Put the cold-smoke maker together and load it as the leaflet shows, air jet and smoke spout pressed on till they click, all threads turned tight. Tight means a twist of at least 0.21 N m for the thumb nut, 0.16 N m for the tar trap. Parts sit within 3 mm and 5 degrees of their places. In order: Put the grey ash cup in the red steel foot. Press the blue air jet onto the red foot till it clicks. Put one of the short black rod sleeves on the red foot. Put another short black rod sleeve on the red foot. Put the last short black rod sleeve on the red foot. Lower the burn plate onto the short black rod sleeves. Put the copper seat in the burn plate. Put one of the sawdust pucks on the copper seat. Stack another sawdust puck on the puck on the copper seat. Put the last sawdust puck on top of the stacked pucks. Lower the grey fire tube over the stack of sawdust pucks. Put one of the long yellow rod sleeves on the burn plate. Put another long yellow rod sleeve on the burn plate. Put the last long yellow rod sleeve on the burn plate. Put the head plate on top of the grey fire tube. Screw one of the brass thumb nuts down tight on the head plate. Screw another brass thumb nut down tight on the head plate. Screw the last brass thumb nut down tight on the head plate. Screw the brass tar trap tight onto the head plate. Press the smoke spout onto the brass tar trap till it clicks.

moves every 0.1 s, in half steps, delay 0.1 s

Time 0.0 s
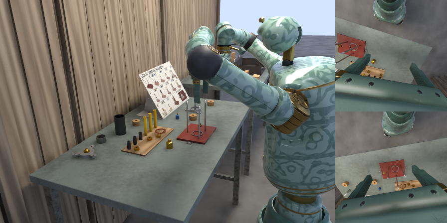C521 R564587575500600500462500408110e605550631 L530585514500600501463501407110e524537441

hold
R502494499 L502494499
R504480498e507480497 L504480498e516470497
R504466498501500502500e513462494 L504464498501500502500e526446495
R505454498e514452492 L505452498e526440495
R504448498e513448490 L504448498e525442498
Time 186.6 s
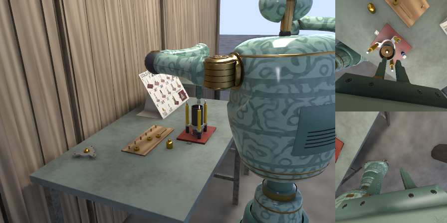C521 R650581606500600499590500544048e710532567 L533609589496600501496499600024e487554537

L400502461498512510505
L401504463499512512500
L401508463500510511500
L400512461500510509500
L401516463500510509500
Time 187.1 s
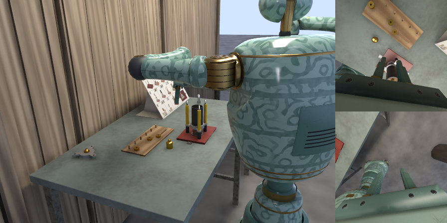C521 R650581606500600499590500544048e710532567 L502611578487599502507499600029e470556515

L403522464500510511500
L405524463502510510500
L403526464501510508500
L403528464501510508500
L406532465502510510500
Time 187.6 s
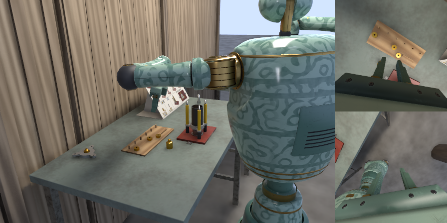C521 R650581606500600499590500544048e710532567 L475619568479598505517499598029e464560496

L408534464502510510500
L408532466502510510500
L407534467502510510500
L408534466502510510500
L408536464503510507500
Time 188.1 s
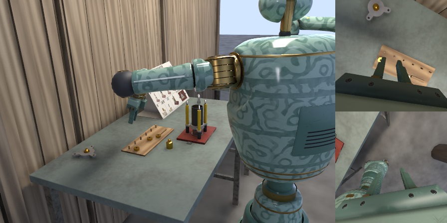C521 R650581606500600499590500544048e710532567 L449628558471595509527499596029e462561483

L407534467503510507500
L407534467504510509500
L408536466504510509500
L408534466504510509500
L409534468504510509500
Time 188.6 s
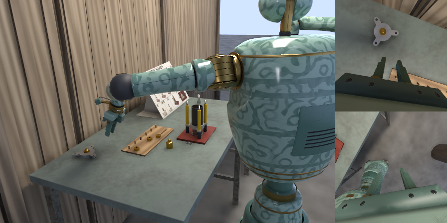C521 R650581606500600499590500544048e710532567 L423638549465592515536499593029e462562476

L417532471503510507500
L437524477502508505500
L459514487502504505500
L482506495
hold
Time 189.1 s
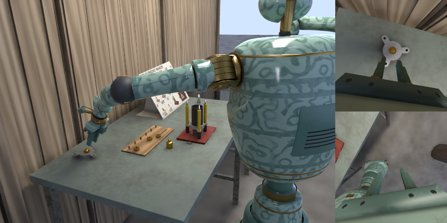C521 R650581606500600499590500544048e710532567 L408644543461590518541500591029e463564476

hold
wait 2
L489508509502500499500
L475520518
L465532520
L463538521
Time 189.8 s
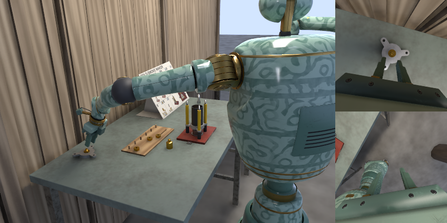C521 R650581606500600499590500544048e710532567 L404647546461590519541498591029e463569483

L475536513500500500500e510526548
L489528505
L496514502
hold
L502500499
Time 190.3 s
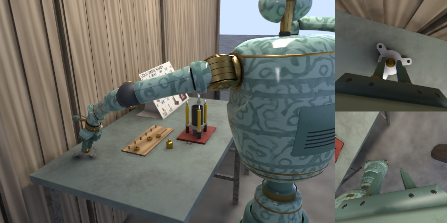C521 R650581606500600499590500544048e710532567 L399655548462590519541498591029e465573491

hold
hold
L500498500500500500470
hold
hold
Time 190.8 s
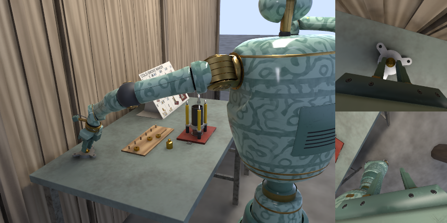C521 R650581606500600499590500544048e710532567 L399655548462590519541499591010e465573491

hold
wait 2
L502484499
L506466499500502500500
L524452505500504500500
L549446511500508500500
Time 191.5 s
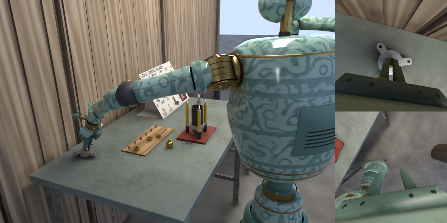C521 R650581606500600499590500544048e710532567 L400651549462590519542499591010e464571488

L570444515500512500500
L587448518502514499500
L593450522501516497500
L593450522499516498500
L593450522499516498500
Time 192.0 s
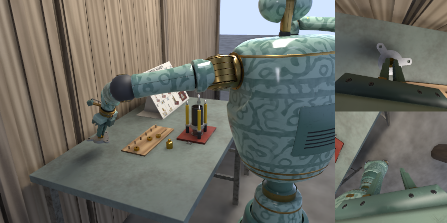C521 R650581606500600499590500544048e710532567 L419637553464590524552498585010e462562476

L593450522500516500500
L593452522500516500500
L593452522499516498500
L595450521499514498500
L593450522500514500500
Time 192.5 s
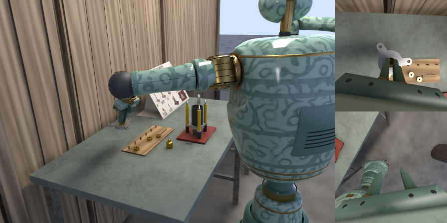C521 R650581606500600499590500544048e710532567 L447622560468590529565499576010e462559473

L594452524500516500500
L596454523499516498500e498494529
L596456523499516498500
L597458522500518500500
L600464523500518500500
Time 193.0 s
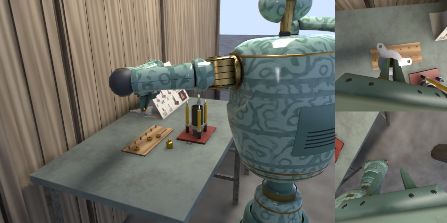C521 R650581606500600499590500544048e710532567 L471611566472590532574499567010e462558479

L601466525499516498500
L601470525499516498500
L602476523500518500500
L602482523500518500500
L605488524502518499500e526492583
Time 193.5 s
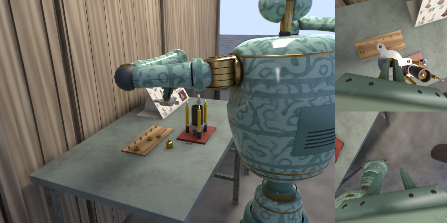C521 R650581606500600499590500544048e710532567 L498602572478591536584499554010e464558497

L605494524502518499500e534490586
L603498524500518500500
L600504523499516498500
L590510519499514498500
L559518511500510500500
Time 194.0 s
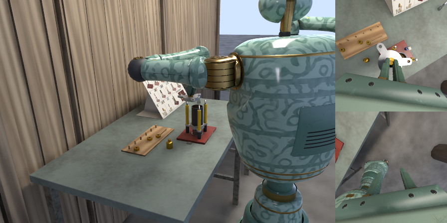C521 R650581606500600499590500544048e710532567 L527602580484591539592499539010e474557521

L528524503502506499500
L509518500
hold
hold
hold
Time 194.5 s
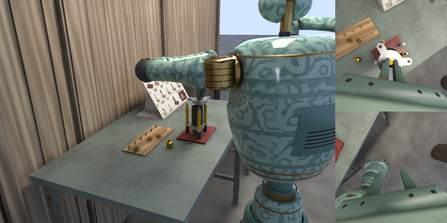C521 R650581606500600499590500544048e710532567 L535606581486590540594499534010e478560527

L495500509
L489502520
L489502525
L491502524501500502500
L495504513
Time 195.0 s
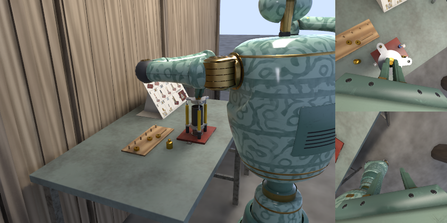C521 R650581606500600499590500544048e710532567 L533607586486591540594499534010e479561528

L497508503
L499510498
L499510498
L502510499
L502508499
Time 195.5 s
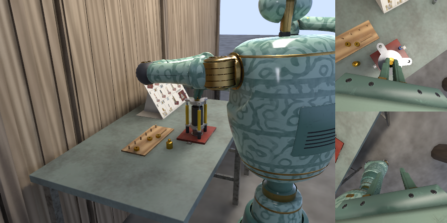C521 R650581606500600499590500544048e710532567 L533610587486590540594500535010e479563528

hold
L499500498
hold
hold
L499510498
L499520498
